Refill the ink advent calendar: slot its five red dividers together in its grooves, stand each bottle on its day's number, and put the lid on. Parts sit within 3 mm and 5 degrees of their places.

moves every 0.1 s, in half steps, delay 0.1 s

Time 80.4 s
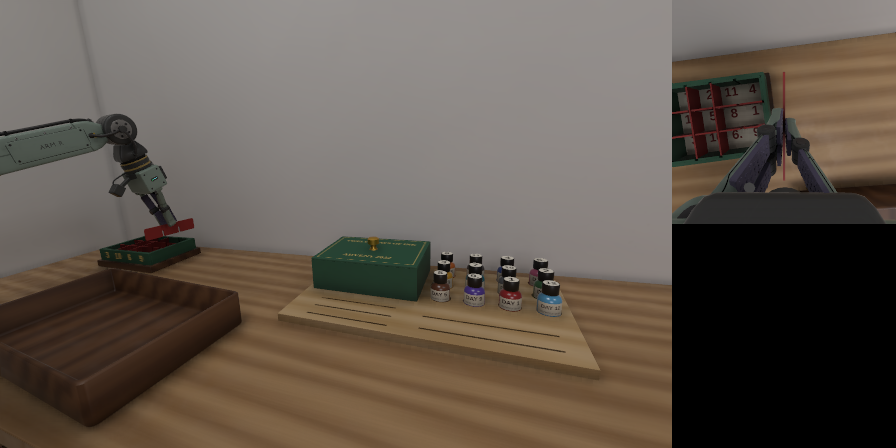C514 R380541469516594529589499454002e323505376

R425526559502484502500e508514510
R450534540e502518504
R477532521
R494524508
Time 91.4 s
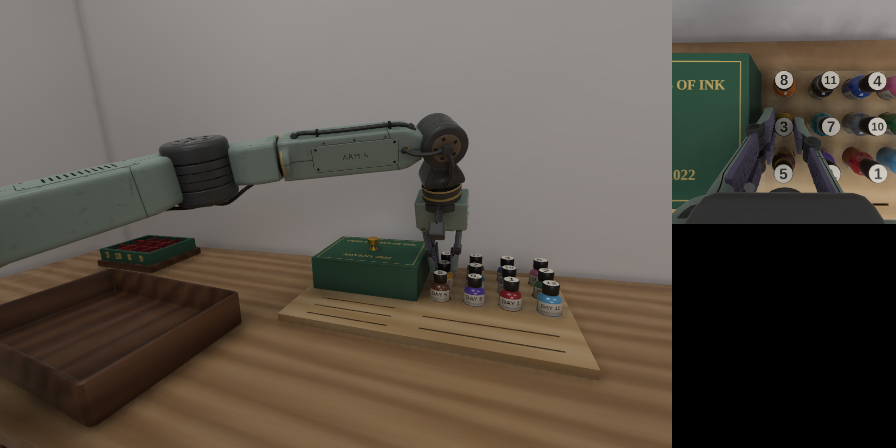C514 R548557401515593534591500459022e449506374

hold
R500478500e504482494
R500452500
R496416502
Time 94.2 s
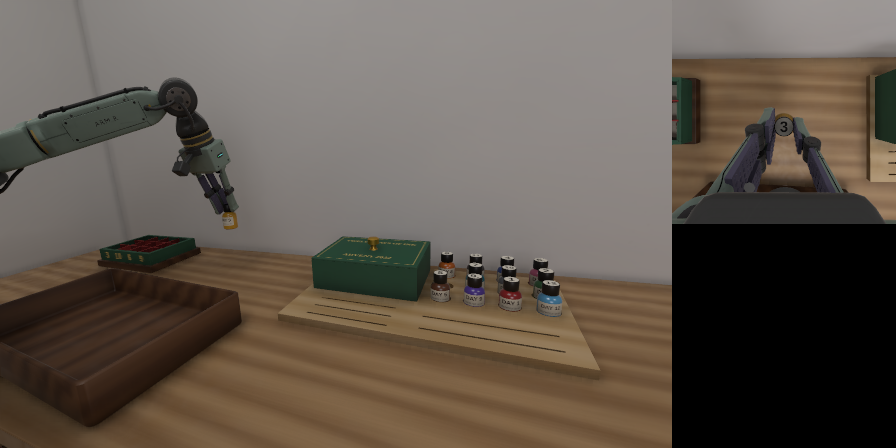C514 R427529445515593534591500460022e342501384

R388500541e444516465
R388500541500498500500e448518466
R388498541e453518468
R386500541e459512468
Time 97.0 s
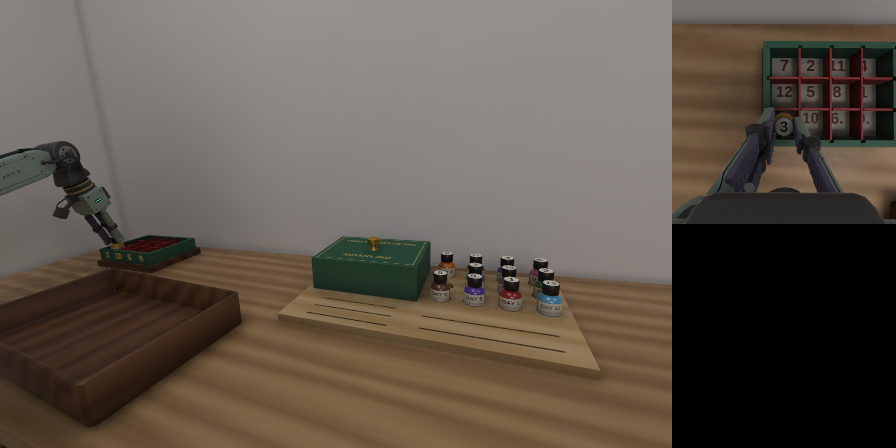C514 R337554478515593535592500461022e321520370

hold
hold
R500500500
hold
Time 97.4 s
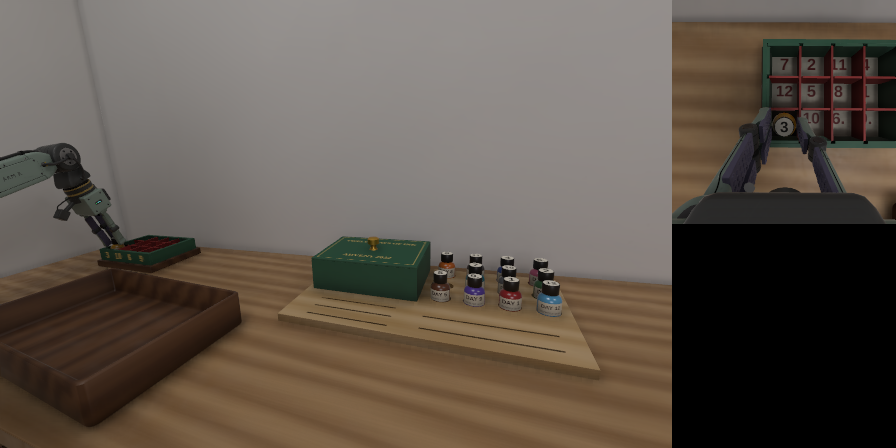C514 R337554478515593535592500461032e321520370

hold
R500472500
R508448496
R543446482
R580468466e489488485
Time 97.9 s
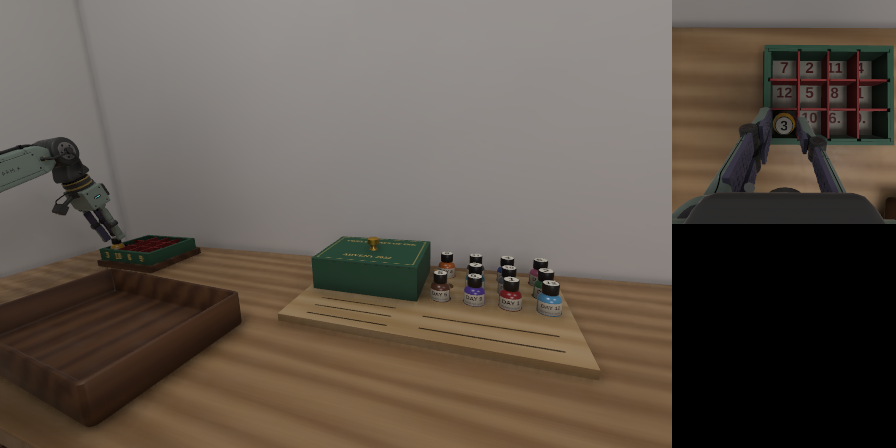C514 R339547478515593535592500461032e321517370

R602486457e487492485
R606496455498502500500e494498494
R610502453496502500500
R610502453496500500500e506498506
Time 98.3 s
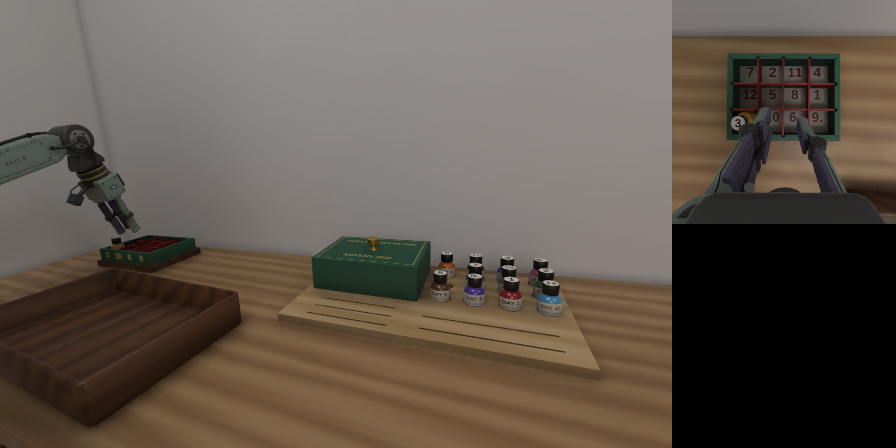C514 R359544469514593534592501460032e319517368

R608500453496500500500e510494510
R608500453496500500500e515492517
R606502455496500500500e521494523
R610502453496502500500e527490527
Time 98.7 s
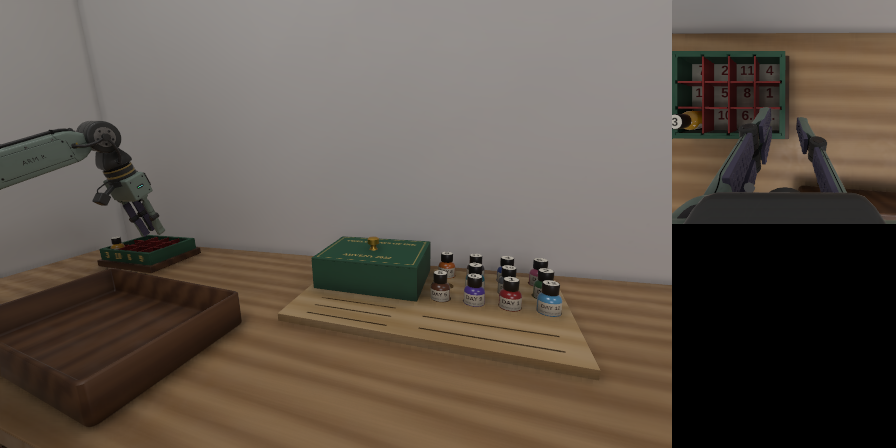C514 R381544459513594533592501461032e322515371

R608500453496502500500e531488529
R610500453e535486532
R608500455496500500500
R608500453
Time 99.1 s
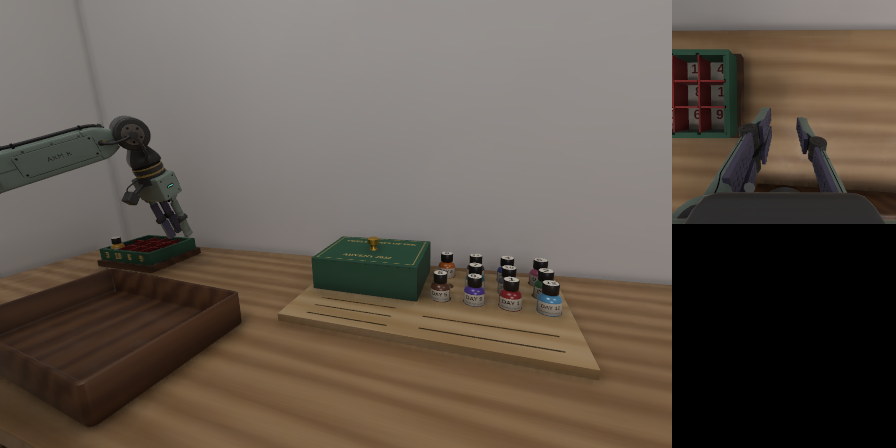C514 R404545449513594531592500460032e329512378

R606500455496500502500e552482538
R606500455e558478539
R610500453496502500500e566484541
R606500453496502500500e568490539
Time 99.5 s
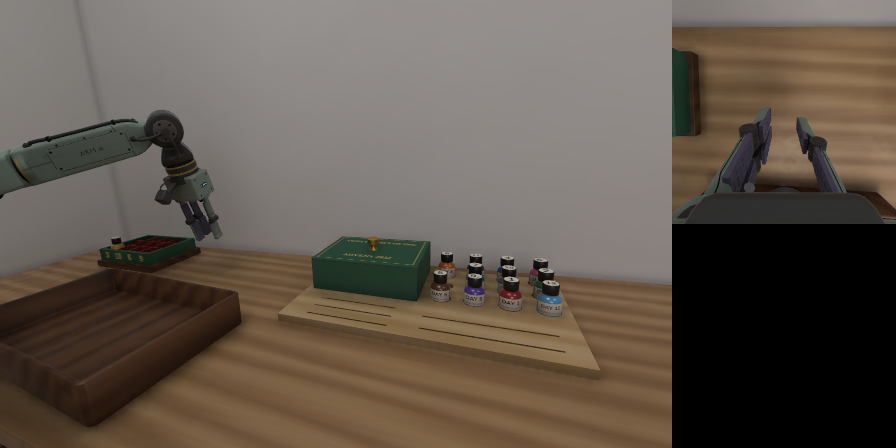C514 R426545440512595529592501461032e341509386

R608500453e576484538
R608500453498500502500e582484536
R608500453496500500500e585484532
R610500453e591484528
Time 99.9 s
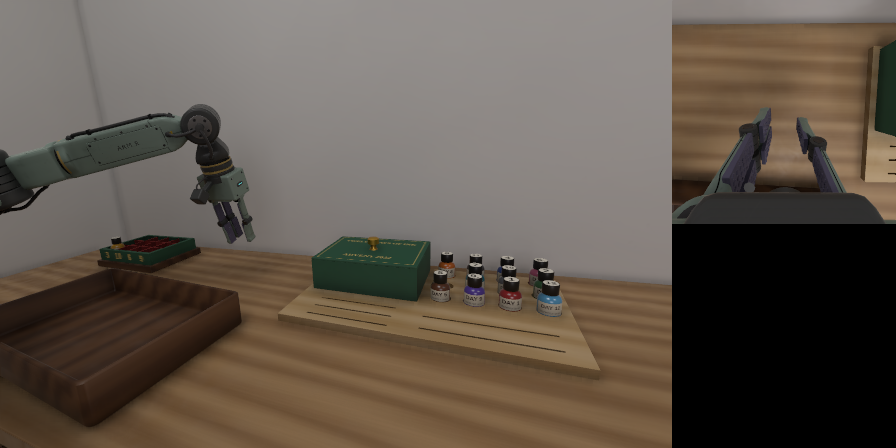C514 R448545430511596527592501460032e358505393

R606500455498500500500e595488524
R606500453498500502500e599492521
R606500455e601490515
R606500455498502500500e600488507
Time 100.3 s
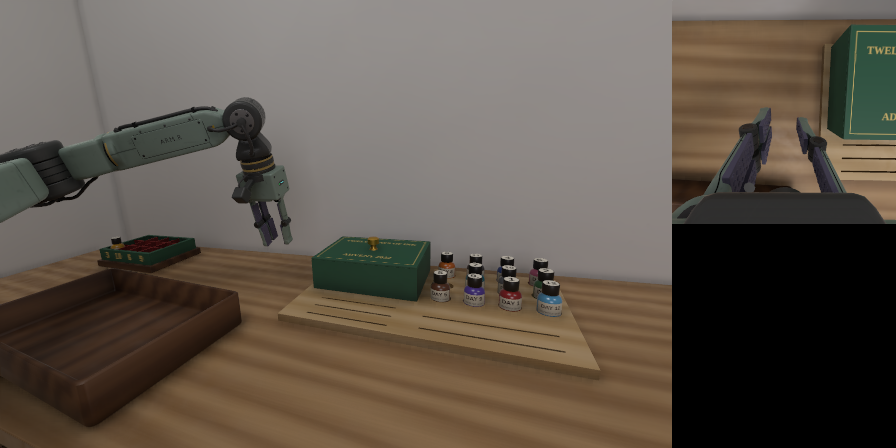C514 R470545420510596525592501460032e378503397

R610500453496502500500e604488501
R608500453
R606498455498500500500
R606500453498500500500e607498483
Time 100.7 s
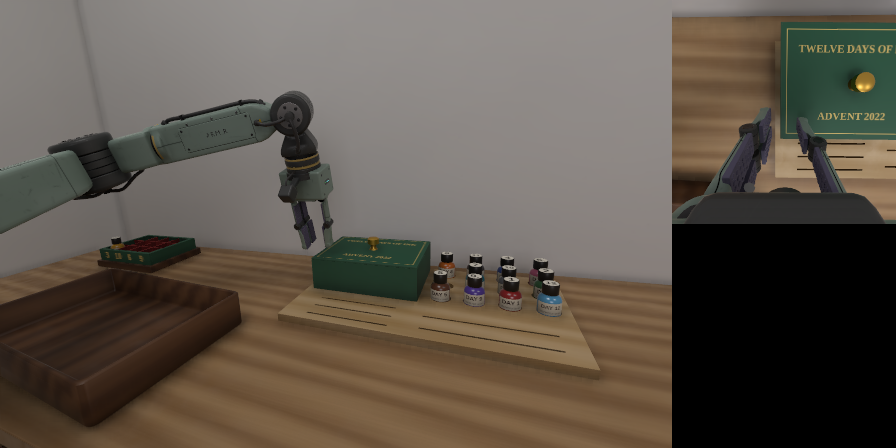C514 R493545411509597523592500460032e401501396

R606500455498500500500e605494475
R608500453e604498469
R608500453498500500500e606502461
R606502455e604504453
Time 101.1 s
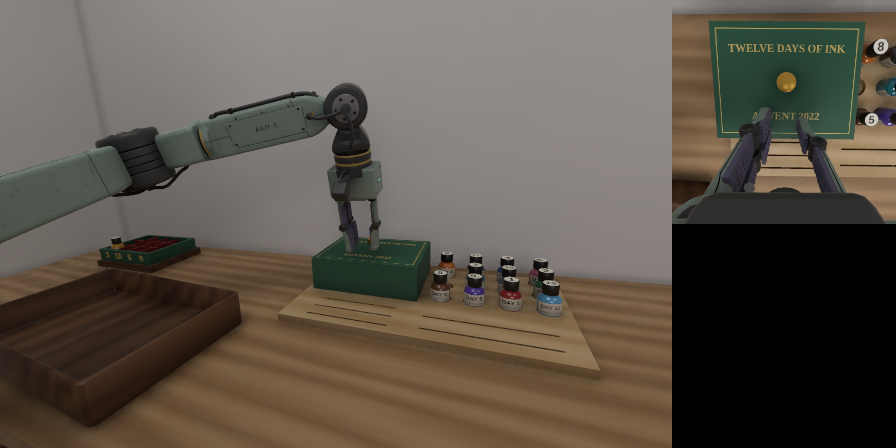C514 R515545401508597521592501460032e423501390

R608502455498502500500e605504443
R604502457e603504435
R584504464e581504442
R563508473500500498500e560506453
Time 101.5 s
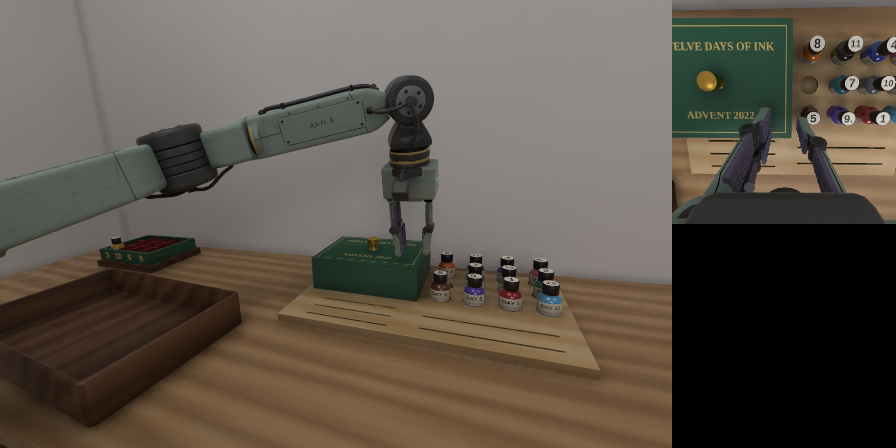C514 R536545392508598519591501459032e445502377

R537510488
R518510495
hold
R500502500
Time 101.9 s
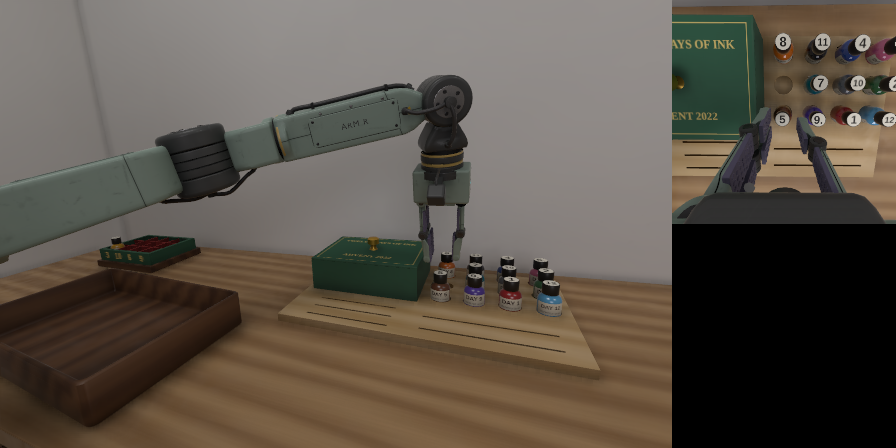C514 R543547389508598519591500459032e449503373

hold
hold
R498520502
R496540502
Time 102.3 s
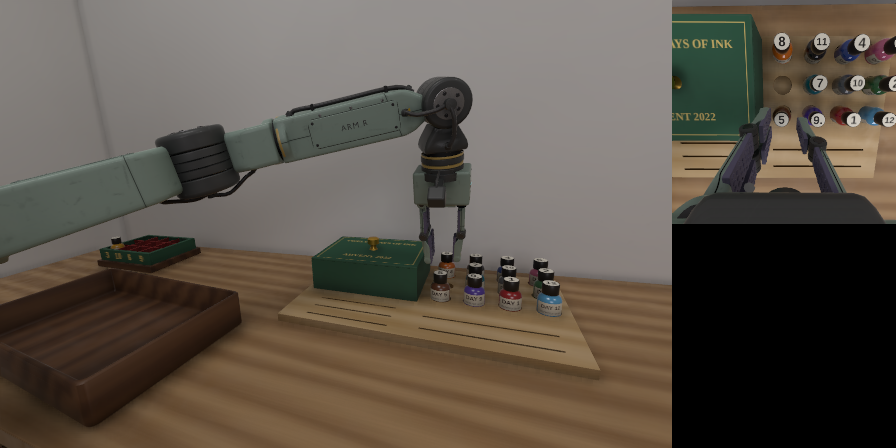C514 R543547389508598519591500459032e449503374

R496548504
R498540502
R500526500
R500516500
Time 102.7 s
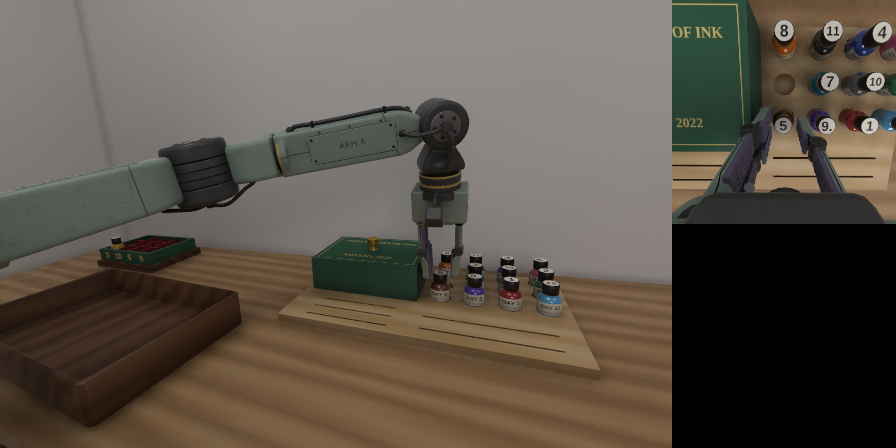C514 R543556389508598519591500459032e448508376

R500506500
hold
hold
R500500500500500500480
hold
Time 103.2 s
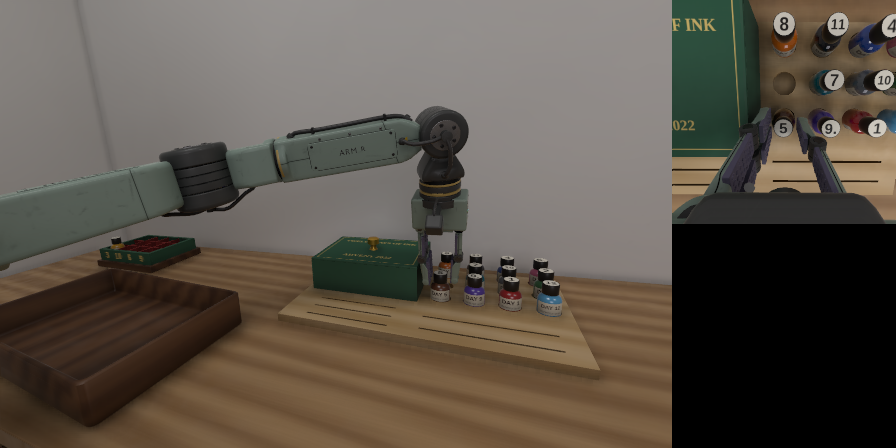C514 R543557389508598519591500459032e448508376

hold
hold
hold
hold
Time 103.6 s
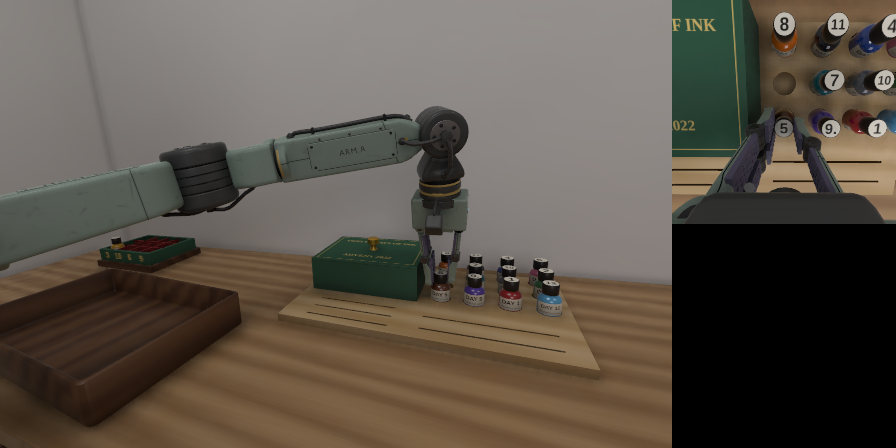C514 R543557389508598519591500459022e448508376

hold
hold
R500478500
R500452500e504468490
R500418500
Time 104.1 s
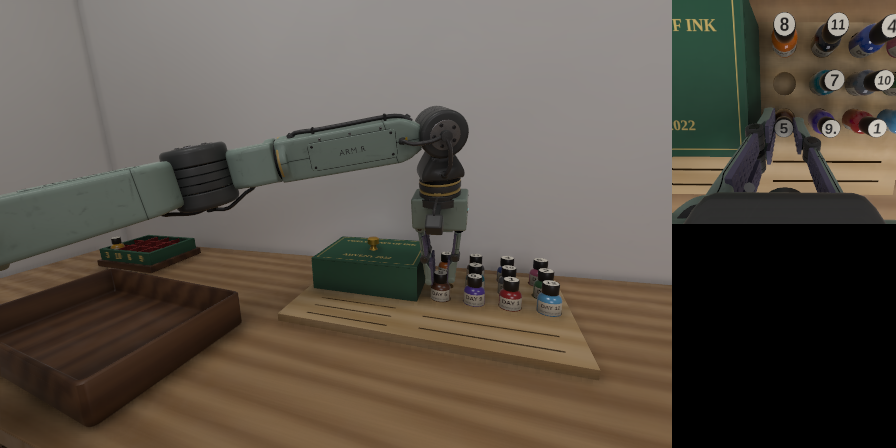C514 R543555389508598519591500459022e448506375

R492402504
R469412515
R441440529
R414470544e417480558
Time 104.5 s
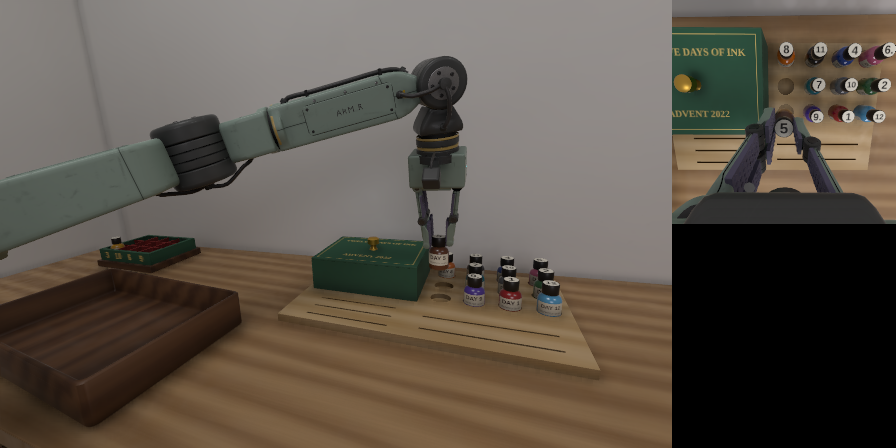C514 R539537391509598519591500459022e443498377

R399492551e401490563
R393500555e397494559
R393502553
R393500553
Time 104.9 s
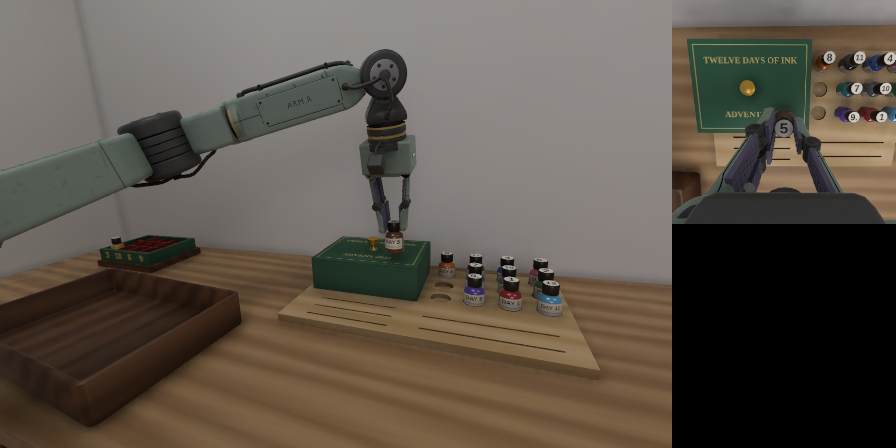C514 R518535401509598520591500459022e422496389

R391502553e396506537
R393502553e399502527
R391502555e397504521
R393500553e403508515
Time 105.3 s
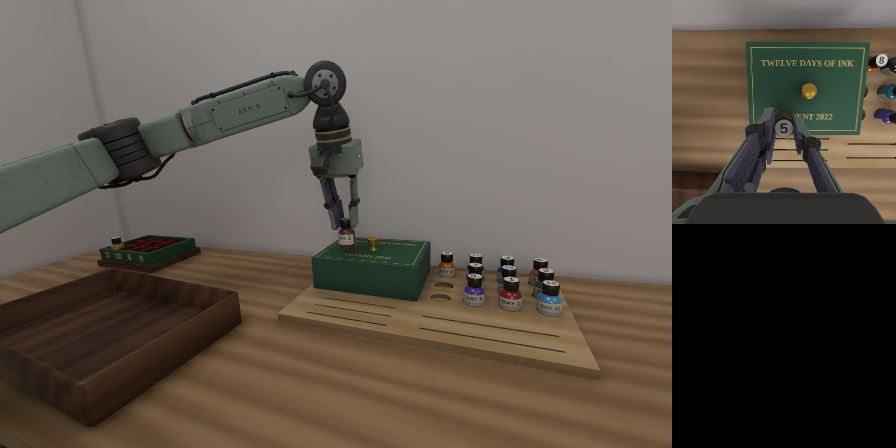C514 R496535412509598519591500459022e401497395

R391500555e401508509
R393500553e406510504
R393502553e410512500
R393500553e410508494
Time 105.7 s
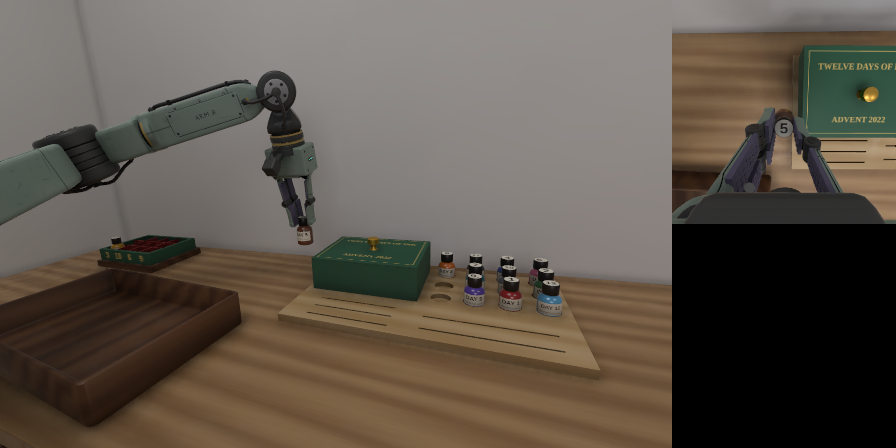C514 R474535424509598519591500459022e381499397

R393500553e416508490
R391500553e419512486
R393500553500498500500e425512484
R393500555e427510481
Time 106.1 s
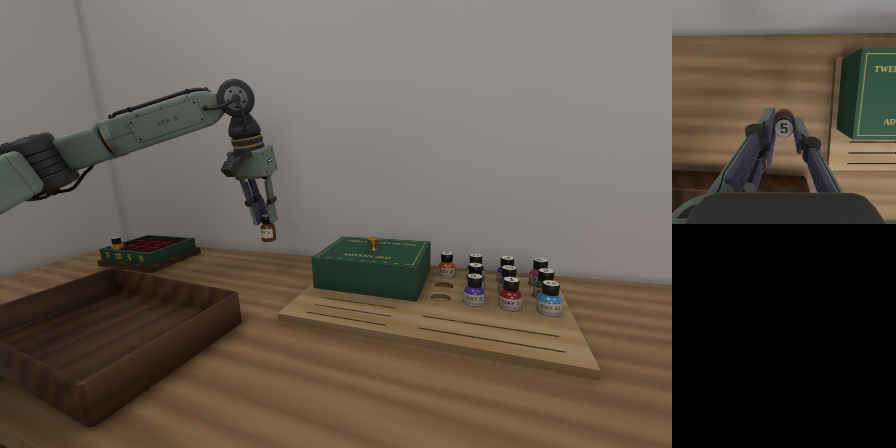C514 R452535434509598519591500459022e363502394

R395500553e433510479
R393500553500500502500e439510477
R391500553e443510477
R393500553e449508478
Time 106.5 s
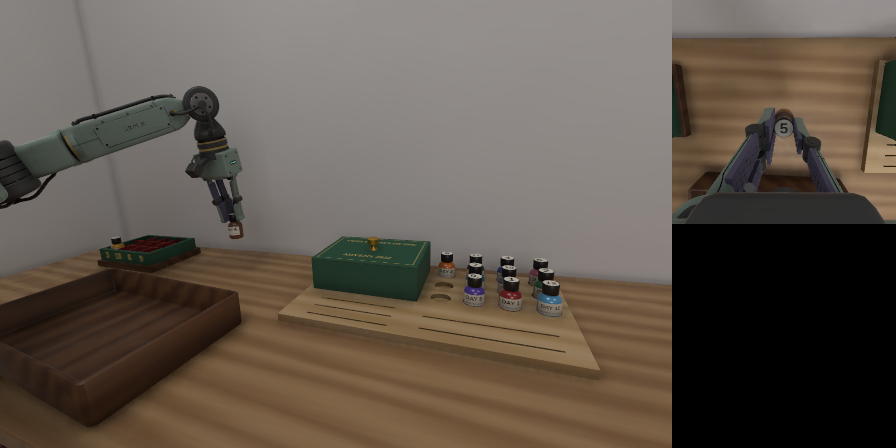C514 R430535446509598519592500460022e350504389

R395500553e455506478
R393500553e459508478
R393500553e465506480
R393498553e471504483
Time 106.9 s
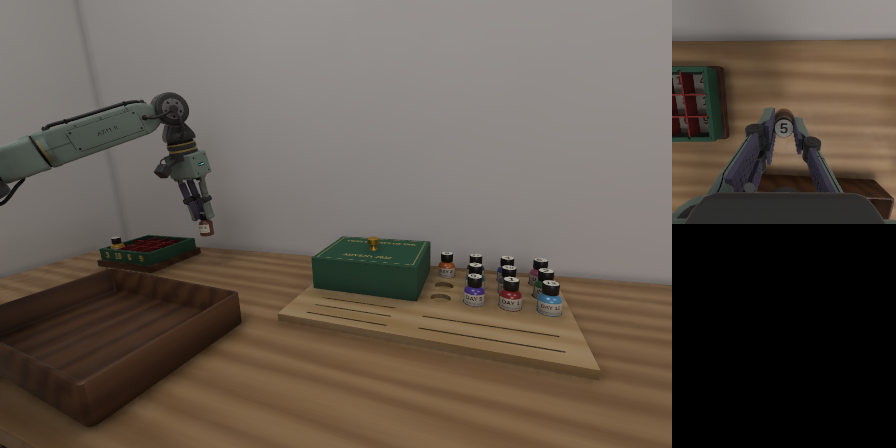C514 R408535457509598519592500460022e341506385

R393500553e477502485
R393500553e483498487
R393500553
R393498553
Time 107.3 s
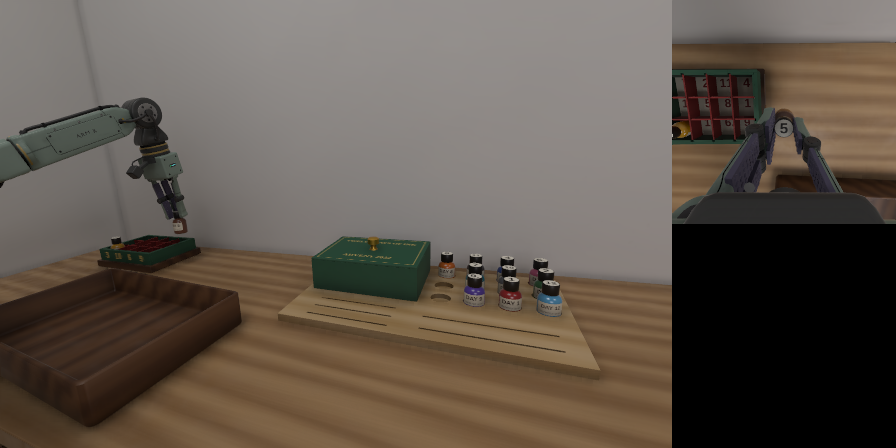C514 R386535468509598518592500460022e338506383

R397498551
R395498553502498502500e514490507
R399500551e523484513
R416502542e525488513
